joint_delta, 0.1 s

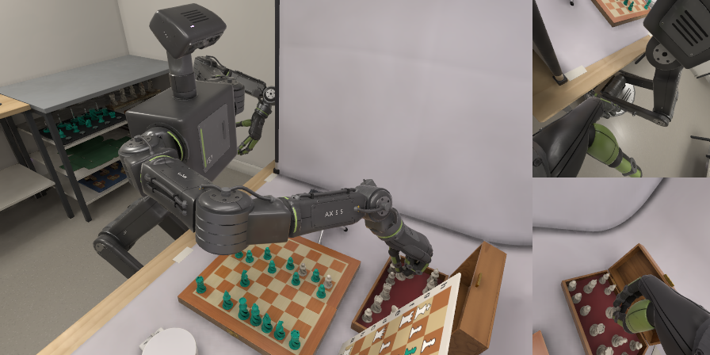R joints 97 33 -105 80 74 -48 40, 630 -137 857, 1 0 -100, 96 28 1, 2, tips 15 38 124, 24 58 126, 6 54 125, -10 41 59, -21 41 54. L joints 85 137 -106 137 112 -99 -20, -15 347 855, -85 -20 -48, -49 63 60, 96, tips 15 12 123, 21 -106 124, 4 -106 125, -13 -107 122, -28 -104 102. Torso joints 315. Base. Camera 527 -740 1453, -30 78 -55, 94 35 -1

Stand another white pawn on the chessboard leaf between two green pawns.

R513547507563546514403498t500506498i499495499m500497499r499501498l500501499 L500501502501501499501500 T499 B500500500
